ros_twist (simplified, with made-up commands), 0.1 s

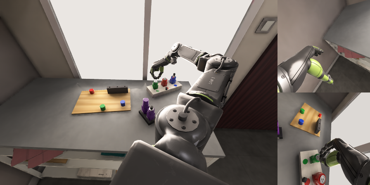R 255 -717 134, 1 -1 -100, 97 22 1, 8, tips 16 34 125, 24 57 126, 6 59 126, -10 42 60, -21 40 54. L 580 111 231, 0 0 -100, -100 0 0, 96, tips 15 12 123, 21 -106 124, 4 -106 125, -13 -107 122, -28 -104 102. Base. Head -63 41. Camera 60 -78 569, 35 -67 -66, -89 -46 0

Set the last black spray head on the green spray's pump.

right_twist: {linear: {x: 0.000, y: 0.000, z: 0.000}, angular: {x: -0.08, y: -0.04, z: 0.09}}
right_gripper: {position: 0.000}
right_thumb: {thumb_x: 0.000, thumb_y: 0.000, thumb_z: 0.000}
right_index: {index_x: 0.000, index_y: 0.000, index_z: 0.000}
right_middle: {middle_x: 0.000, middle_y: 0.000, middle_z: 0.000}
right_ring: {ring_x: 0.000, ring_y: 0.000, ring_z: 0.000}
right_little: {little_x: 0.000, little_y: 0.000, little_z: 0.000}
left_twist: {linear: {x: 0.000, y: 0.000, z: 0.000}, angular: {x: 0.00, y: 0.00, z: 0.00}}
left_gripper: {position: 0.096}
left_thumb: {thumb_x: 0.000, thumb_y: 0.000, thumb_z: 0.000}
left_index: {index_x: 0.000, index_y: 0.000, index_z: 0.000}
left_middle: {middle_x: 0.000, middle_y: 0.000, middle_z: 0.000}
left_ring: {ring_x: 0.000, ring_y: 0.000, ring_z: 0.000}
left_little: {little_x: 0.000, little_y: 0.000, little_z: 0.000}
cmd_vel: {linear: {x: 0.000, y: 0.000}, angular: {z: 0.00}}
head: {pan: 0.00, tilt: 0.00}
